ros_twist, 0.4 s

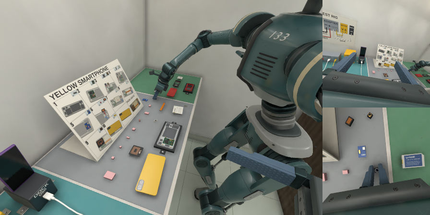R 465 -347 17, 35 -5 -94, -15 -99 0, 14. L 334 427 369, 86 -50 -7, -50 -86 5, 110. Base. Camera 412 519 546, 1 -82 -58, -100 -5 6

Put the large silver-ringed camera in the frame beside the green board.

right_twist: {linear: {x: -0.002, y: 0.014, z: 0.035}, angular: {x: 0.00, y: 0.00, z: 0.00}}
right_gripper: {position: 0.011}
left_twist: {linear: {x: 0.000, y: 0.000, z: 0.000}, angular: {x: 0.00, y: 0.00, z: 0.00}}
left_gripper: {position: 0.110}
cmd_vel: {linear: {x: 0.000, y: 0.000}, angular: {z: 0.000}}
